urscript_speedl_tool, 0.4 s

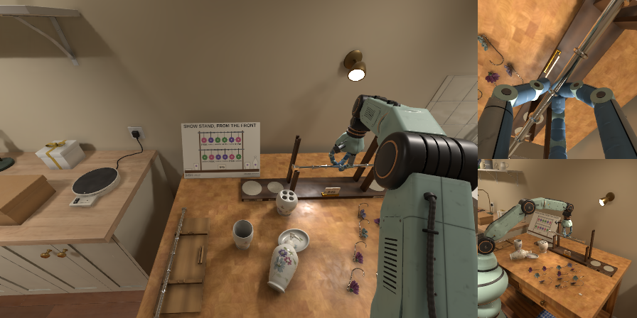R 418 467 562, -1 100 3, -6 -3 100, 10, tips 0 -19 147, 7 6 144, -8 6 143. Base. Camera 684, 0 61 79, 100 0 0

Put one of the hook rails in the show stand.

speedl(in_tool([-0.036, 0.036, 0.057, -0.02, -0.03, 0.03]), a=5)
rq_move(254)
set_thumb([0.000, 0.000, 0.000])
set_index([0.000, 0.000, 0.000])
set_middle([0.000, 0.000, 0.000])
set_base([0.000, 0.000, 0.000])
